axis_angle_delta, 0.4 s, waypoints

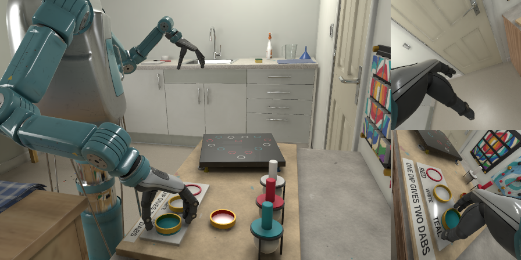R 247 -550 44, 0 0 -100, 99 17 0, 69, tips 15 4 125, 21 88 126, 3 88 126. L 454 337 269, 0 0 -100, -100 0 0, 96, tips 15 12 123, 21 -106 124, 4 -106 125. Base. Camera 223 -1107 432, 16 94 -32, 98 -18 -4

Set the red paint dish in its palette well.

right position: 1.0 0.0 2.2; rotation: -0.87 -0.49 0.03 0.4; gripper: 6.9; thumb: 0.0 0.0 0.0; index: 0.0 0.2 0.0; middle: 0.0 0.0 0.0
base: 0.0 0.0 0.0
